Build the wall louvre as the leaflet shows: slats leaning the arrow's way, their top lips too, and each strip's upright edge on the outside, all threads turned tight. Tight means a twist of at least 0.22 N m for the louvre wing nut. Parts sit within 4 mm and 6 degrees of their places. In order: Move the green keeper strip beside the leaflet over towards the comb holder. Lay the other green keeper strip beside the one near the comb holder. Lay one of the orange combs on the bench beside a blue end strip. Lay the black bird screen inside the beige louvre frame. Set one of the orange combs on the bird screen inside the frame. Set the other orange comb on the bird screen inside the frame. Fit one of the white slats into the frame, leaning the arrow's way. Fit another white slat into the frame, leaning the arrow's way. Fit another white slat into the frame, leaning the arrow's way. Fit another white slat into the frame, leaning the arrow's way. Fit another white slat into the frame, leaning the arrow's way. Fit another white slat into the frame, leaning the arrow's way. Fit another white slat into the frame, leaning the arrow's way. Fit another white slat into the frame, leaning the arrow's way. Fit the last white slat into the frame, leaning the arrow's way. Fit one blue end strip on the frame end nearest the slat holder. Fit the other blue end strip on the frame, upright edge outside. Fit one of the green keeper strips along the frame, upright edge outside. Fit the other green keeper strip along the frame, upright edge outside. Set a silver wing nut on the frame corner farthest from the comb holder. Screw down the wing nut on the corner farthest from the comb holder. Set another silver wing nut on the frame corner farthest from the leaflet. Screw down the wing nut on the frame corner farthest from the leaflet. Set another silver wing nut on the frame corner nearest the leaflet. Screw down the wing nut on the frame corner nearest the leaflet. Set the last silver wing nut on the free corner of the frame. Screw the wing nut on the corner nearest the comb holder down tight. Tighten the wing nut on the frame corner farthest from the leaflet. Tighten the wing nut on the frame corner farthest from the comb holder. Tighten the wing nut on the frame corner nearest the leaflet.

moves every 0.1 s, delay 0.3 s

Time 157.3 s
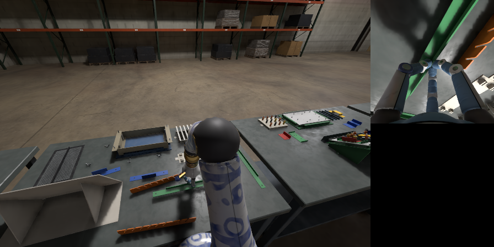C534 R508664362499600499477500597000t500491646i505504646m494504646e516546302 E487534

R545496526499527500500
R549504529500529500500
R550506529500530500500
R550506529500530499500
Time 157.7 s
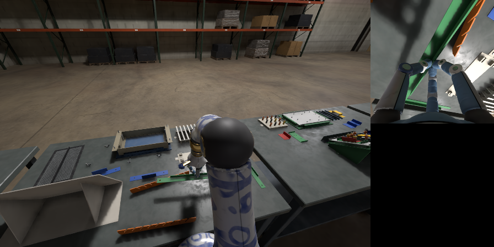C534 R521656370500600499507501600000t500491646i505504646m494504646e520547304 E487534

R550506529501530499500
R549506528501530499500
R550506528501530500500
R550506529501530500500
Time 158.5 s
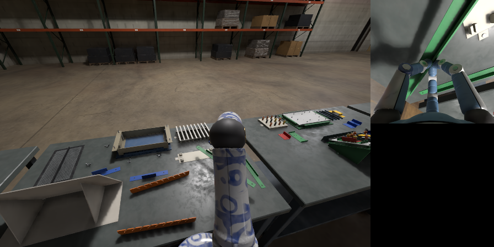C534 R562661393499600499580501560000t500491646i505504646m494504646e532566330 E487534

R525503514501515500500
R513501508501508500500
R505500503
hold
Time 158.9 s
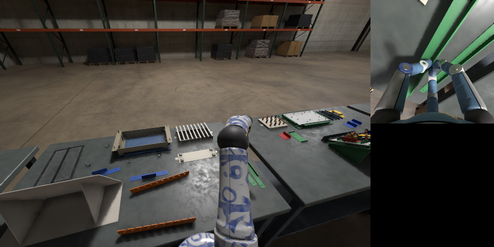C534 R580664403500600498596501527000t500491646i505504646m494504646e540578338 E487534

hold
R500499500501500500500
hold
hold
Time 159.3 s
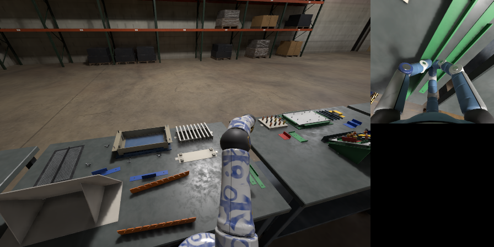C534 R582664405500600499597501522000t500491646i505504646m494504646e541579338 E487534

R500508500
R501517500500500501500
R501520500500500502500
R501518500501500502500
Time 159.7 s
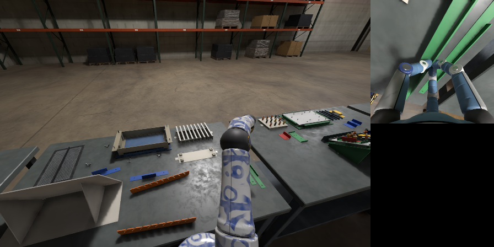C534 R582665405500600500598500522000t500491646i505504646m494504646e541579339 E487534

R501514499
R500511499
R500506500
hold
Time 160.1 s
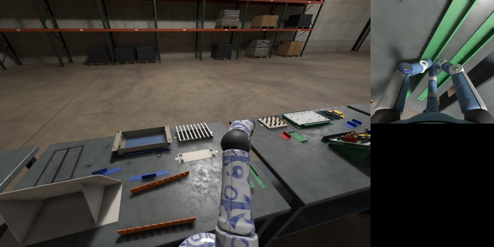C534 R583673405497600500597503522000t500491646i505504646m494504646e543583340 E487534

hold
hold
hold
hold
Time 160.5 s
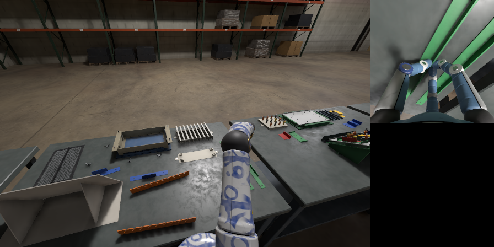C534 R583675405497600501597503522000t500491646i505504646m494504646e543583340 E487534

R499501500
R499503500
R500504500
R501504500
R500504500
R500499500
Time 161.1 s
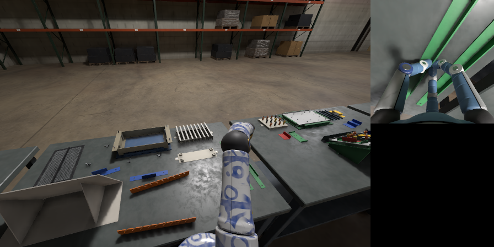C534 R583676405497600500597503522000t500491646i505504646m495504645e543584341 E487534

hold
hold
hold
hold
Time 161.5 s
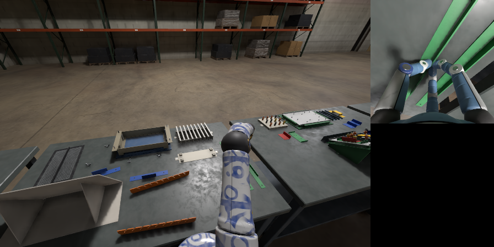C534 R583676405497600500597503522000t500491646i505504646m495504645e543584341 E487534

hold
Rt500515491i483489487m518489487
R500500500t500504498i496497497m505497497
Rt500499500i501500500m499500500
Rt500499500i501500500m499500500
Rt500499500i501500500m499500500
Rt500498499i501501499m498501499
Rt500493500i507503500m494503500
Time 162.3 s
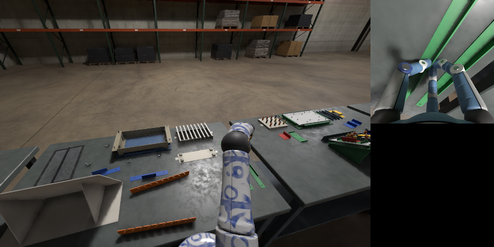C534 R583676405497600501597503522003t500488647i507505646m493505646e543584341 E487534

Rt500489499i510505500m490505500
Rt500492500m491504501
Rt500497500
Ri503501501
hold
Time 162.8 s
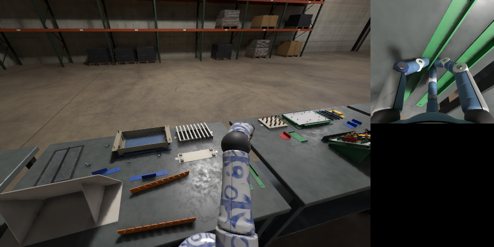C534 R583676405497600501597503522019t500480646i514509646m486509646e543584341 E487534

R500497500i501500500
R500491500
R500485499
R500482499
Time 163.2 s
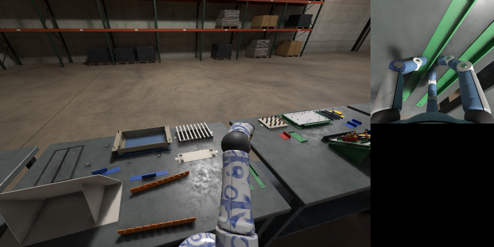C534 R583676405497600501597503522025t500479646i518510647m482510646e543584341 E487534

R500481500
R500476500
R497473497500499500500
R487476488500496500500
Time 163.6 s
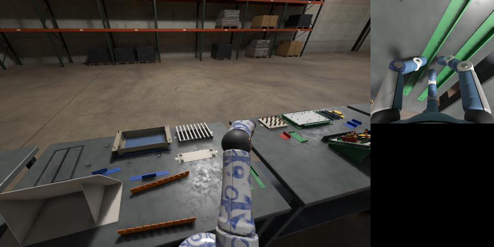C534 R583669405497600501597503522025t500479646i518510646m482510646e543581339 E487534

R476483479500492500500
R464489469499487500500
R455494461499484500500
R451496458500483499500
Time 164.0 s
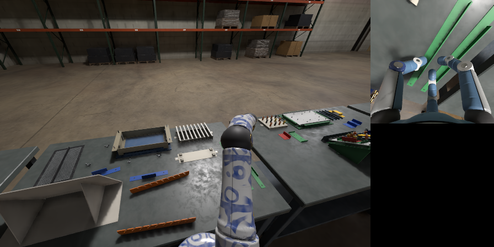C534 R577659400497600501596502528026t500479646i518510646m482510646e538571333 E487534

R450496457500483499500
R450496457499483500500
R451496458499483500500
R451496458499482500500
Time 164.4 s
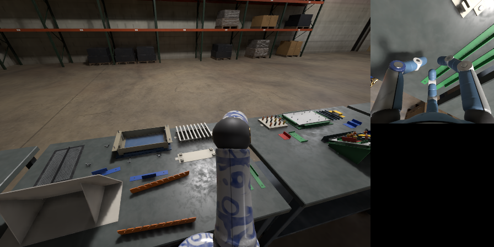C534 R554657380498600501584501554026t500479646i518510646m482510646e527554317 E487534

R450496457499482500500
R450496457499483500500
R450496457499483500500
R450496458499483500500
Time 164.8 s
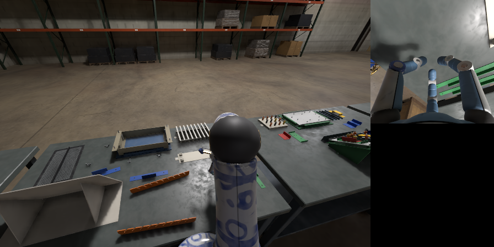C534 R535655364498600501570500572026t500479646i518510646m482510646e523544299 E487534

R450496458499482500500
R450496457499482500500
R450496457499483500500
R450496457499483500500
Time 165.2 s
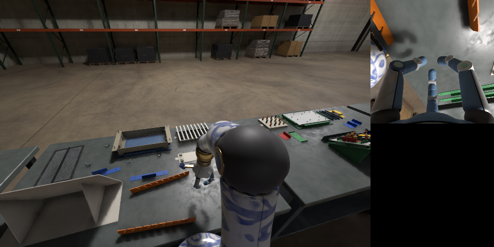C534 R511653343499600501546500589026t500479646i518510646m482510646e524539283 E487534

R450496457499483501500
R449496457499482501500
R450496458499483500500
R450497457499483500500
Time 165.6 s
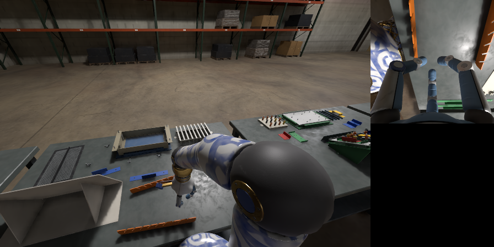C534 R490652325500600501521500598026t500479646i518510646m482510646e526538273 E487534

R452497458499483501500
R457496464498485501500
R465497471498489501500
R476498480499492501500
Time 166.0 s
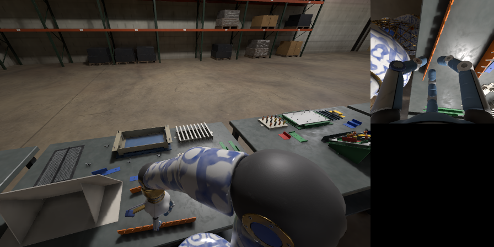C534 R471650309501600501498499600026t500479646i518510646m482510646e523538271 E487534

R486499488499495501500
R494499495
hold
R499500500500500500500
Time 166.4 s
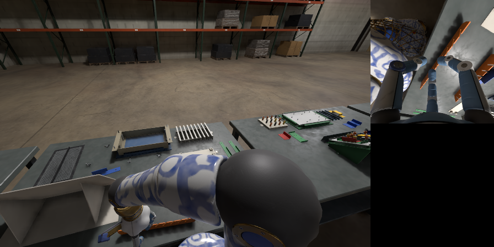C534 R461650300500600500486500599026t500479646i518510646m482510646e519538272 E487534

hold
hold
R504507509
R509515518
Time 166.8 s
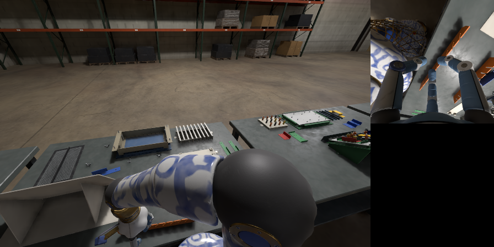C534 R460650299500600499485501599026t500479646i518510646m482510646e519538272 E487534

R512522526
R514526529
R512525525
R509522519
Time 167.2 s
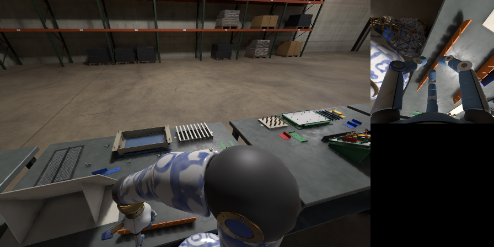C534 R463655306500600499485501599026t500479646i518510646m482510646e516539276 E487534

R505520510
R502520504
R501517500
R500513500
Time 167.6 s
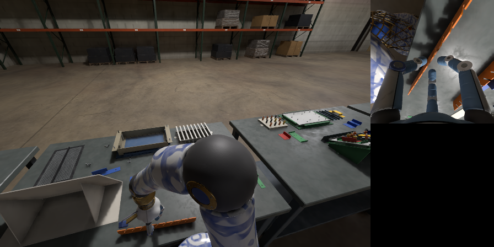C534 R467666314500600499485501599026t500479646i518510646m482510646e509541283 E487534

R500507500
hold
hold
hold
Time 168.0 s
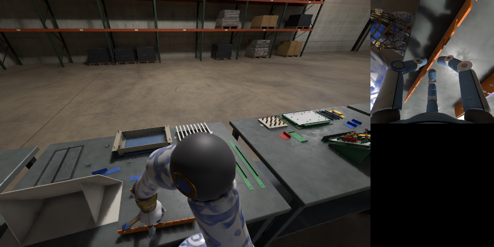C534 R467672315500600499485501599026t500479646i518510646m482510646e506543286 E487534

Rt500504500i496498500m504498500
hold
Rt500504500i496498500m504498500
Rt500504500i496497500m504497500
Rt500504500i496497500m504497500
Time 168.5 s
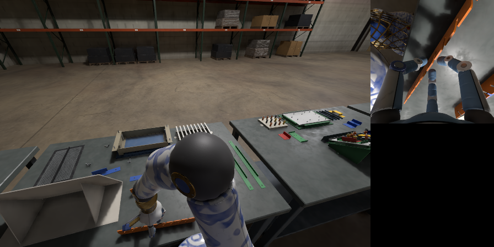C534 R467672315500600499485501599020t500482646i516509647m485509647e506543286 E487534

Rt500504500i496497500m504497500
Rt500504500i495498500m505498500
Rt500504500i495498500m505498500
Rt500505500i495497500m505497500
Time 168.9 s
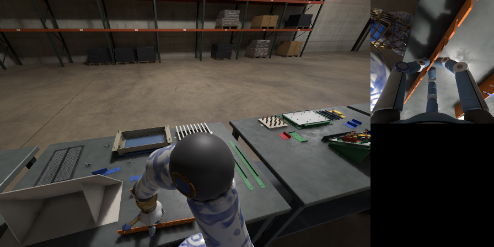C534 R467672315500600499485501599010t500486646i511506647m489506647e506543286 E487534

Rt500499500i495497500m501499500
Rt500505497i494496496m506496496
Rt500514492i484490488m517489488
Rt500522486i475485478m526485478
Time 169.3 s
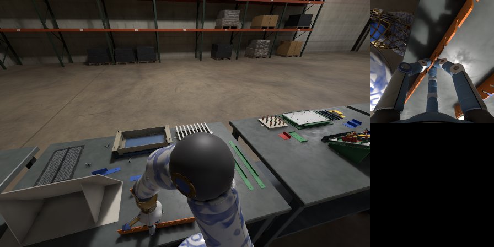C534 R467672315500600499485501599003t500489647i507505648m492505648e506543286 E487534

Rt500523486i474484477m527484477
R500493500
R500481500
R500470500
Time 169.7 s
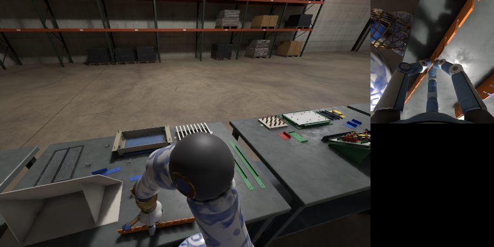C534 R467672315500600499485501599000t500490646i505504646m494504646e506543286 E487534

R500464500
R500459500500500500500
R500453500
R501448499
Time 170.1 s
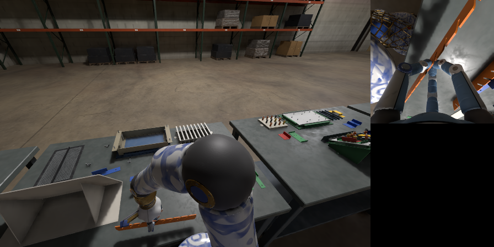C534 R467660315500600499485501599000t500491646i505504646m494504646e513540280 E487534

R500445499
R500444500
R500444500
R500444500
